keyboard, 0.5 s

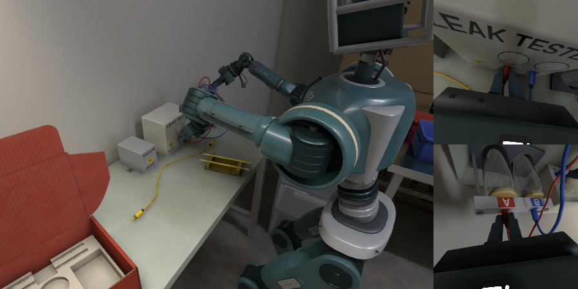R -10 489 1259, -76 65 -2, 2 -1 -100, 13. L -124 621 1002, -53 78 33, 51 -1 86, 13. Base. Camera 671, 2 54 84, 100 -3 0

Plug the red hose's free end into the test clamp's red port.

R> f5 w1 l1 z18 L> a5 w2 j1 z18
